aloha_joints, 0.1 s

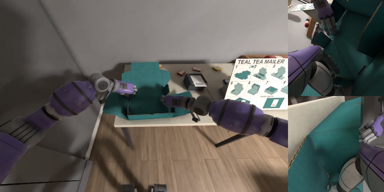R joints 72 57 -77 102 51 -13 -52, 545 -155 24, 75 0 -66, 1 100 0, 33, tips 15 23 124, 21 71 126, 4 71 125, -13 71 122. L joints 69 39 -53 96 64 -49 -57, 574 96 64, 52 4 -85, -6 100 1, 28, tips 15 -26 124, 21 -68 125, 4 -69 126, -13 -69 122. Torso joints 423. Base. Head 0 50. Camera 166 0 520, 64 0 -77, 0 -100 0
[1.210, 0.688, -0.927, 1.673, 1.118, -0.858, -0.999, 0.29, 0.015, -0.026, 0.124, 0.021, -0.068, 0.125, 0.004, -0.069, 0.126, -0.013, -0.069, 0.122, 1.250, 0.990, -1.341, 1.776, 0.898, -0.228, -0.902, 0.34, 0.015, 0.023, 0.124, 0.021, 0.071, 0.126, 0.004, 0.071, 0.125, -0.013, 0.071, 0.122, 0.423, 0.000, 0.000, 0.000, -0.001, 0.872]

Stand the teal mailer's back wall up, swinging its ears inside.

[1.301, 0.631, -0.930, 1.536, 1.276, -1.007, -1.020, 0.29, 0.014, -0.025, 0.125, 0.021, -0.068, 0.125, 0.004, -0.069, 0.126, -0.013, -0.069, 0.122, 1.342, 1.002, -1.477, 1.754, 0.993, -0.141, -0.987, 0.34, 0.014, 0.023, 0.124, 0.021, 0.071, 0.126, 0.004, 0.071, 0.125, -0.013, 0.070, 0.122, 0.423, 0.000, 0.000, 0.000, 0.000, 0.872]
